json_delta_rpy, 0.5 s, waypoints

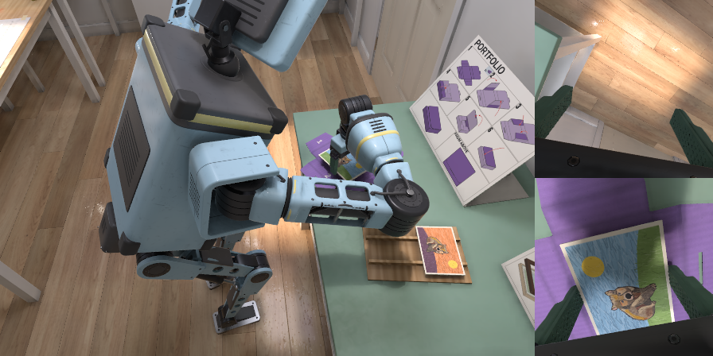R 446 -83 35, 0 0 -100, -98 -20 0, 93. L 439 377 186, 0 0 -100, 0 100 0, 110. Base. Camera -14 -711 918, 19 60 -78, 92 -38 -6

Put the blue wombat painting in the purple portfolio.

{"right": {"position": {"x": 11.2, "y": 4.9, "z": -19.7}, "rotation": {"roll": -0.1, "pitch": 0.2, "yaw": 0.0}, "grip": 0.94}, "left": {"position": {"x": 0.1, "y": 0.1, "z": -0.1}}}
